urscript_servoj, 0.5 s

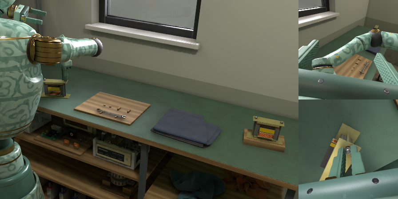R joints 87 17 -94 81 -129 98 69, 513 -60 113, 1 -1 -100, -56 -83 1, 12. L joints 113 50 -87 136 60 -27 -126, 399 -11 472, 38 -91 -18, -92 -35 -15, 110. Torso joints 342. Base. Camera -1065 -926 815, 89 20 -42, 25 -97 7
servoj([1.5185, 0.2898, -1.6469, 1.4050, -2.2481, 1.7177, 1.2032]) # right
rq_move(227) # right
servoj([1.9656, 0.8770, -1.5210, 2.3703, 1.0551, -0.4641, -2.2076]) # left
rq_move(0) # left
set_torso([0.342])
set_base([0.000, 0.000, 0.0000])

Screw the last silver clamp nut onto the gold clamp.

servoj([1.4194, 0.2904, -1.5060, 1.4031, -2.4188, 1.8519, 2.1930]) # right
rq_move(255) # right
servoj([1.9655, 0.8747, -1.5199, 2.3700, 1.0546, -0.4669, -2.2049]) # left
set_base([0.000, 0.000, -0.0003])
